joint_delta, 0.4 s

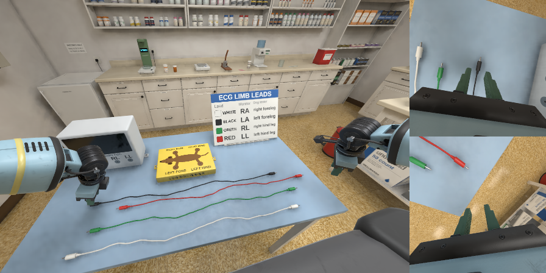R joints 7 99 -7 101 -102 74 -28, 373 -617 119, 0 -28 -96, 70 -69 20, 30. L joints -55 146 44 93 -93 72 -35, 513 332 64, 2 40 -91, 100 -4 0, 30. Torso joints 462. Base. Camera 161 -20 571, 75 -18 -63, -24 -97 0

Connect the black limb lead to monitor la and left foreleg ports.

R598413477515454574432500 L497501500497500499499500 T501 B500500500
